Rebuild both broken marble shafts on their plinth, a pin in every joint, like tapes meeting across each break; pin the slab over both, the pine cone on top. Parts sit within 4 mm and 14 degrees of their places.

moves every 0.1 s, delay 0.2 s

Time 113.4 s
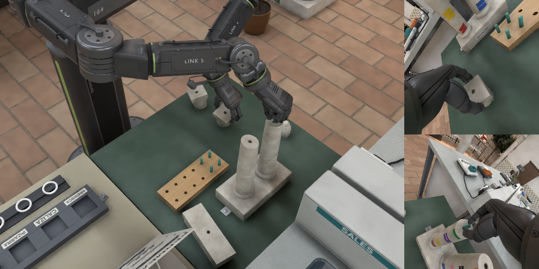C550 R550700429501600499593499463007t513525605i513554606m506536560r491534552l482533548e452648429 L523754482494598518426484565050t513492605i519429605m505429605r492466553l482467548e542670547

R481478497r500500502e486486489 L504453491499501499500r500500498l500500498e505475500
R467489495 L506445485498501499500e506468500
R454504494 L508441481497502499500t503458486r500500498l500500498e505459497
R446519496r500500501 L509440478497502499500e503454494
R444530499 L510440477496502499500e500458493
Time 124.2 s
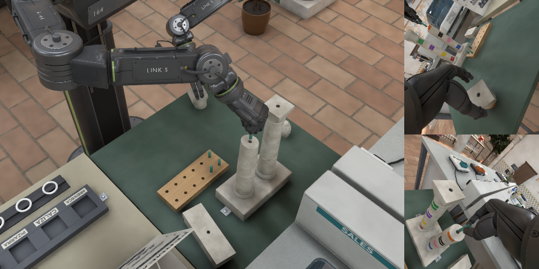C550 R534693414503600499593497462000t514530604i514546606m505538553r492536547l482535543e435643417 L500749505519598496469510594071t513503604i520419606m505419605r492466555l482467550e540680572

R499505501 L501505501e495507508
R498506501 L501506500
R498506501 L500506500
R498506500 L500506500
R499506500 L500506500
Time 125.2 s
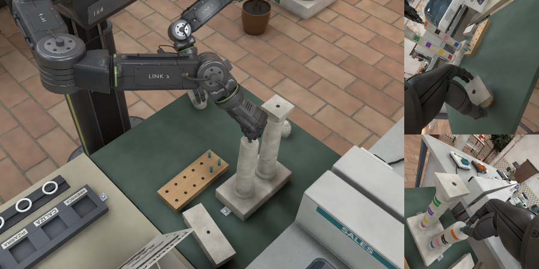C550 R533698414502600500592498462000t514530604i514546606m505538553r492536547l482535543e436646418 L501755505519598496469510594071t513503604i520419606m505419605r492466555l482467550e539684575

R499505500
R499503500
hold
hold
Rt500508498i500493498 Lt500495501i500502500m500503500
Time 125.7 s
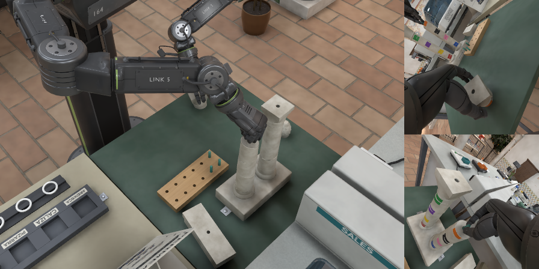C550 R534700414502600500592498462000t514530604i514546606m505538553r492536547l482535543e436647418 L501755505519598496469510594071t513503604i520419606m505419605r492466555l482467550e539684574

Rt500503499i500498499 Lt500493501i500504500m500505500
Rt500499500i500501500
Rt501498500 Lt500496500i500504500m500505500
Rt500498500i500501500 Lt500497500i500504500m500505500
Rt500497500i500502500 Lt500497500m500505500
Rt500495500i500506500m500500501r500500501l500499501 Lt500497500i500504500m500505500
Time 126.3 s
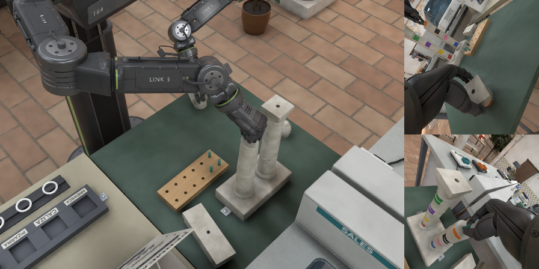C550 R534700414502600500592498462002t514528605i514547606m505538553r492536547l482535543e436647418 L501755505519598496469510594058t513496605i520424606m505425605r492466555l482467550e539684574

Rt499497500i499505500m500500503r500499504l500498502 Li500504500m500502500
Rt499499500m500499504r500499503l500499504 Lt500502500i500504500m500500499
Rt499501500m500499506r500499506l500499503 Lt499500500i500499500m500501500
Lt500484499i499506500m500509499r500500499l500500499
Rm500501503l500500501 Lt502467494i499515499m500516497r500500497l500500498
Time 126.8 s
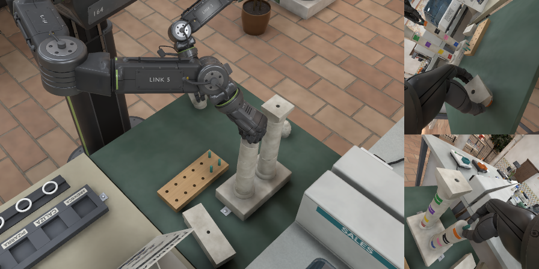C550 R534700414502600500592498462007t513525605i513553606m505537557r492534551l482533546e436647418 L501755505519598496469510594055t513495605i520428606m505428605r492466555l482467550e539684574

R499498501t500499500i500501499m500500502r500500502l500500501 L499498501t503458488i499521497m500521494l501500498
R498490501m500500502l500500501 L499490500l501500498
R497481501l500500501 L499480498500499500500t504459487i498522496m499523493r500500498l501499498
R488476503m500500502l500500501 L500467490500498500500r500500498l500500498
R478479506l501500502 L501458480500498501500r500500498l500500498e509483484
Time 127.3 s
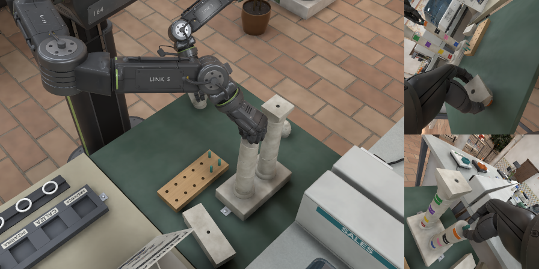C550 R534698414502600500592498462008t513524605i513554605m505537561r492534555l482533548e436646417 L501752505519598496468510594050t513491605i520429606m506429605r492466552l483467547e539683575

R463492510 L503451470500497502500e510480474
R453509513 L505449463500496502500r499500498l500500498e511477467
R449527517 L507449459500495502500e509476464
R453540521501499501500 L509451457500494503500e508469460
R463551524 L511452455500494503500t502459487r500499499l500499499e507461458
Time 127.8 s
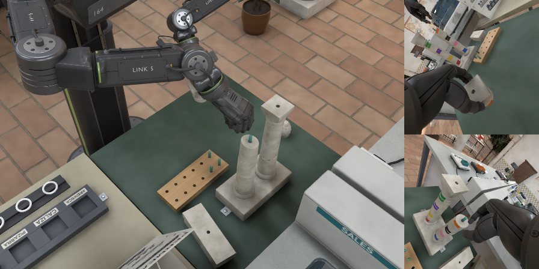C550 R519697418502600499592497462008t513524605i513554605m505537563r492534555l483533550e422644412 L503733492516599497463508593049t514492605i519429606m505430605r492466549l482467544e543675565

R473559525 L513454454500493503500e506449456
R485563524 L514455453500493503500e501440455
R494565522501500501500 L515456453499493503500e496434459
R501566519 L516456452499493503500i499522496r500499499l500499499e491434464
R506565517 L517457452499493504500e487443469
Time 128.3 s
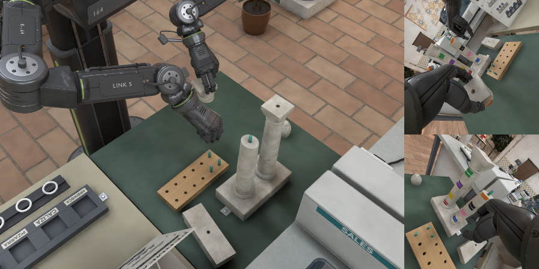C550 R509719427501600500593499462008t513524605i513554605m505537563r492534555l483533550e418656411 L508715474512599499454506589049t513492605i519429606m505430605r492465548l482466543e545653546

R507561513 L519458452499492504500e486460473
R506555509 L519459451499492504500e486474475
R504543506 L520461451499493503500e486485474
R502531503 L521463450499494503500e485489473
R501517502 L522465450499494503500e483493470
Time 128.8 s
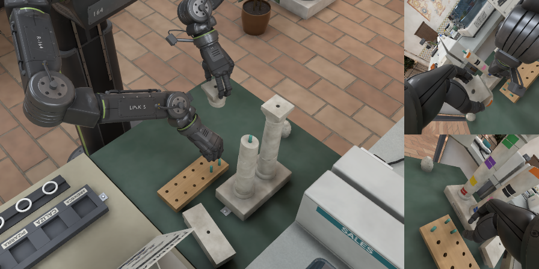C550 R511747433500600501593500462008t513524605i513554605m505537563r492534555l483533550e425671416 L517696450505600500443502582049t513492605i520430606m505430605r492464547l482465543e539635533

L523467449499494502500e480496467
L525470449499494502500e477501464
L526474449499495501500e473504461
L524482453499496501500e471508461
L522490459e471515463
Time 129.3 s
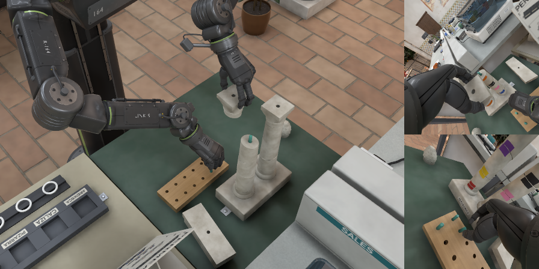C550 R512752433501600500593499462008t513524605i513554605m505537563r492534555l483533550e426674417 L527683427500600501436499577049t513492605i520430606m505430605r492464547l482465543e530633519

L516501471
L510508483
L505509494
L503505500
hold
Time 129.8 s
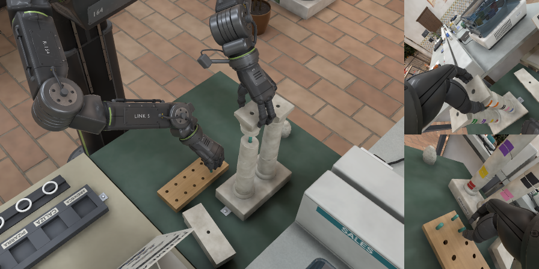C550 R512752433501600501593499462008t513524605i513554605m505537563r492534555l483533550e426674417 L533682414499600501435499576049t513492605i520430606m505430605r492464547l482465543e521638508

hold
hold
hold
hold
L499498503
L499498504
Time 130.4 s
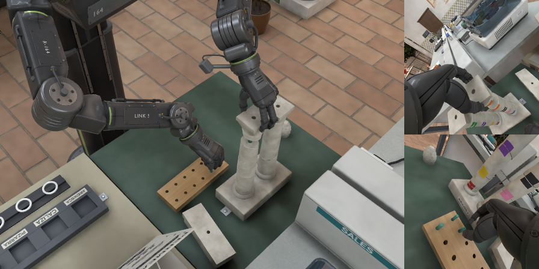C550 R512752433501600501593499462008t513524605i513554605m505537563r492534555l483533550e426674417 L534683414500600500435500576049t513492605i520430606m505430605r492464547l482465543e521639508

hold
hold
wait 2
R499500501500500501500 L500499502500500501500
R499502501499500501500 L499501502
R499503501 L499503502
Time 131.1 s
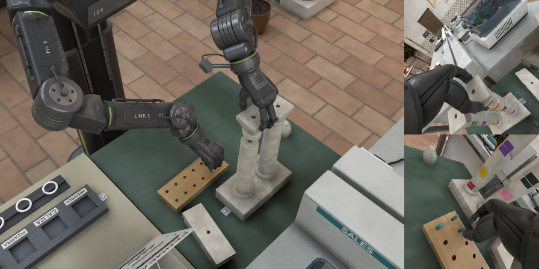C550 R512752433501600501593500462008t513524605i513554605m505537563r492534555l483533550e426674417 L534683414500600500435500576049t513492605i520430606m505430605r492464547l482465543e521639508

R499504501 L499504502
R500505501 L499504502
R500505502 L499505502
R499505502 L499505502
R499505501 L499505502
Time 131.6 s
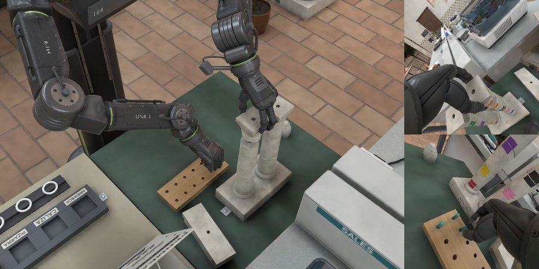C550 R512754433500600500593500462008t513524605i513554605m505537563r492534555l483533550e427675418 L534686414499600500435499576049t513492605i520430606m505430605r492464547l482465543e521640508

R499505501 L499505502
R500505501 L499505502
L499505502
L499504502
L499504503
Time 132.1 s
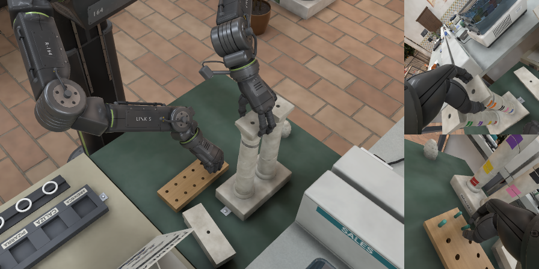C550 R511756433500600500593500462008t513524605i513554605m505537563r492534555l483533550e427676419 L534689414499600500435499576049t513492605i520430606m505430605r492464547l482465543e522642508

L499504502
hold
hold
L499499502
hold
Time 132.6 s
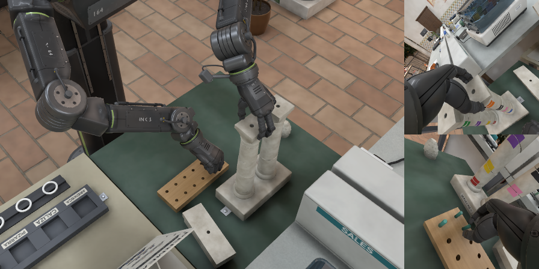C550 R512757433500600500593500462008t513524605i513554605m505537563r492534555l483533550e427676419 L534691414499600500435499576049t513492605i520430606m505430605r492464547l482465543e522643508

hold
Lt501466491i499517497m500518495r500499499
R499500502t500503500i500499500 L500500502t500477496i499511499m500512498
Rt500506500i500497500 Lt500492500i500504500m500504500r499500500
Lt501500500i500499500m499500500r500501501
Rt500505500i500496500 Lt501500500i500498500m500499500
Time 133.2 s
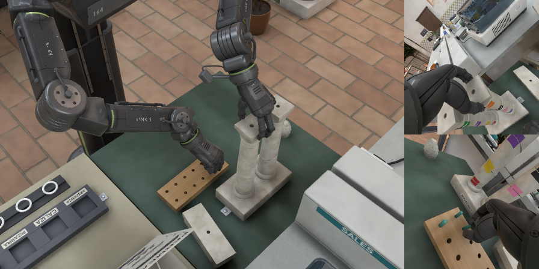C550 R511757433500600500593500462004t513528605i513552605m505537563r492534555l483533550e427677419 L534691414499600500435499576052t512494605i520429605m506429605r491464547l482465543e522643508

Rt500505500i500496500 Lt501501500i500498500m500498500
Rt500505500i500496500 Lt500501500i500498500m500498500
Lt500505499i500495500m500495500r500500501l500500501
Rt500504498i500496499m500500499 Lt500510499i500489500m500490500r500501503l500501503
Rt501508497i502492497m500500497r500500497l500500498 L499499502t500507500i500492500m500492500l501502505
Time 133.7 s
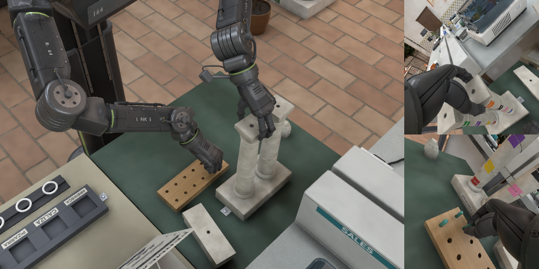C550 R511757433500600500593500462000t513532605i513550606m505537563r492534555l483533550e427677419 L534691414499600500435499576057t513496605i520426605m506426605r492465548l482465543e522643508

Rt501509496i502491496 Lt500503500i500497500m500497500r500501506l500501503
R500498501t501510497i502490497m500500497 L499498502i500502500m500501500l500500502
R500492501i501491497m500500497r500500498l500500498 L500491502t500498500l500500501
R500484501r500500498 L500483503t500496501m500502500r500500502l501500503
R500473501m500500497r500500498l500500498 L504476508t500494501i500504500m500505500
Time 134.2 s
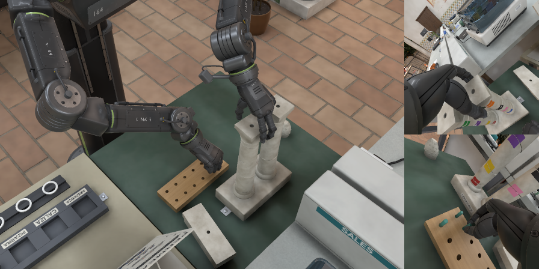C550 R511756433500600500593500462000t513533605i514549605m505537559r492534552l482533547e427676419 L533690414499600500435499576069t512502604i520420606m506420605r492466554l482467547e522643508

R500464501e497477491 L508472516t500494500
R501453502m500500497r500500498l500501498e497471490 L516470529500502500500t500497500i500504500m500505500l500500501
R503444503e499468491 L523471541500504500500t500498500i500504500
R506437504500500500500e499465492 L529477550500506500500t500497500i500502500m500503500
R508435505m500500498r499501498l500501498e501464494 L532487555500506500500t500499500m500501500
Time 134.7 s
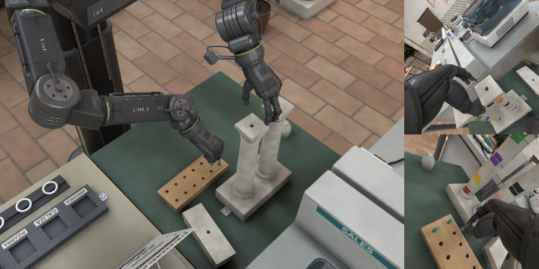C550 R512737433501600500592499462000t513533605i513549605m506537555r492534549l482534544e425667415 L540678424500600500437500578057t513496605i520426606m506426605r492466555l482467550e529637517

R511434505e505464497 L533501557501507501500t500499500m500502500
R513435506500500499500e506465499 L532514556501507501500t500501500i500501500m500499500
R517435507 L530527552501508501500
R520437507m500501499r500501499 L527536548500508500500m500499500
R525439508 L525543543500508500500
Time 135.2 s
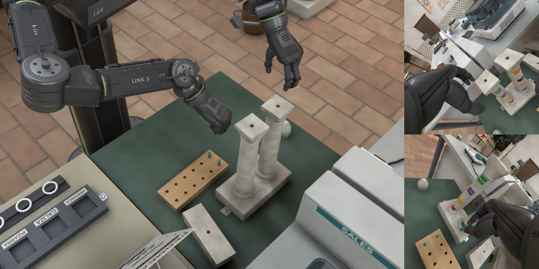C550 R517712435502600499592498462000t513533605i513549605m506537553r491535548l482535543e427651413 L552680445500600500444500583055t513495605i520426606m506427605r492466555l482467550e542638541

R529441507499500499500 L522548539500508500500
R534444507e528472516 L519553535501508500500
R538447504 L517556531501508500500e504525525
R543452500 L515558527500507500500e502524519
R546459494500500499500 L513559524500507500500
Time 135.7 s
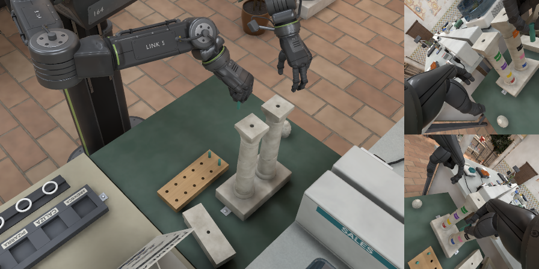C550 R533685437502600499592498462000t513533605i513549605m506538552r491536547l482535543e437639419 L563704463500600500456500590056t513495605i520427606m506426605r492466555l482467550e547649557

R544472487 L511561521500507500500
R537486480499500498500e528501521 L509562518500507500500
R524500480e520505514 L507563515500506500500
R513508484 L505562512500505500500
R504510490 L502558508500504499500
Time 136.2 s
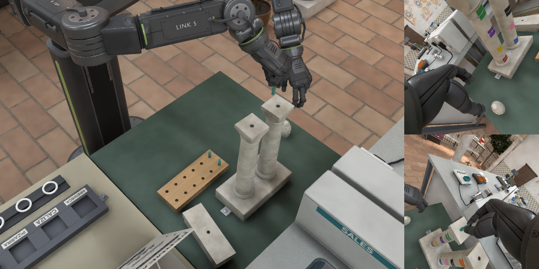C550 R549676432503600499593497462000t513533605i513549605m506538552r491536547l482535543e450637429 L568729470499600500465499594056t513495605i520427606m506426605r492466555l482467550e546660562

L501550505499503499500
L500539504
L499529502
L499517501
hold
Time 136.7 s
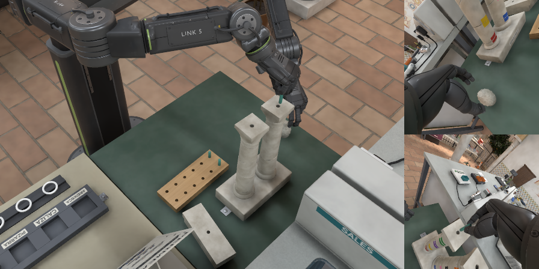C550 R550678429503600498593496462000t513533605i513549605m506538552r491536547l482535543e451638429 L569751473500600500469500595056t513495605i520427606m506426605r492466555l482467550e544671559

hold
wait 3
R498499500
R497499500 L497498499
L497498498
R497499500
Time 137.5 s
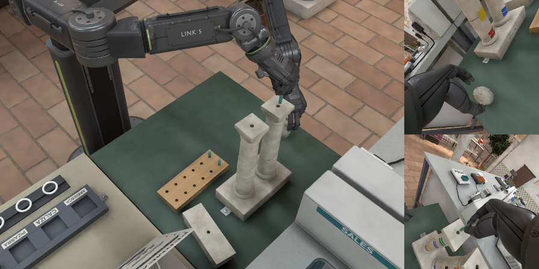C550 R550678429503600498593496462000t513533605i513549605m506538552r491536547l482535543e451638429 L569752473500600500469500595056t513495605i520427606m506426605r492466555l482467550e543673558

hold
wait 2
R498500500501500500500
R497501501502500501500
R497502501
R497504501502500501500
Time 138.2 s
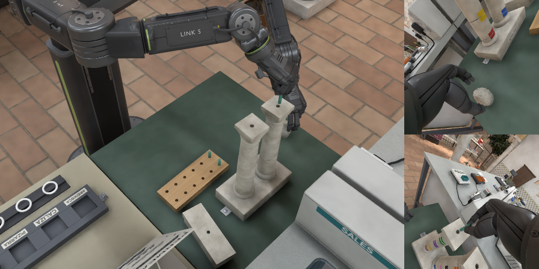C550 R550679429503600499593497462000t513533605i513549605m506538552r491536547l482535543e451639429 L569752472500600500469500595056t513495605i520427606m506426605r492466555l482467550e543673558

R498505501
R498506501
R498506500
R498506500
R498506500
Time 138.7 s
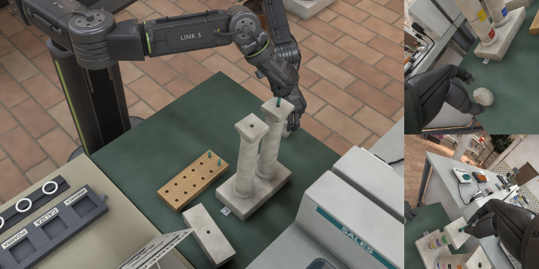C550 R549681430502600501593498462000t513533605i513549605m506538552r491536547l482535543e451640429 L569752472500600500469500595056t513495605i520427606m506426605r492466555l482467550e543673558

R498506500
R498506500
R498505500
R498505501
R498506501
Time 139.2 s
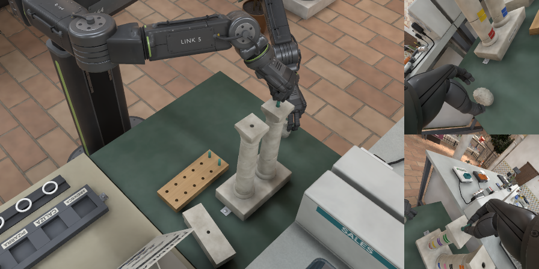C550 R549684429502600501593498462000t513533605i513549605m506538552r491536547l482535543e451641428 L569752472500600500469500595056t513495605i520427606m506426605r492466555l482467550e543673558

R498505500
R499503500
hold
hold
hold
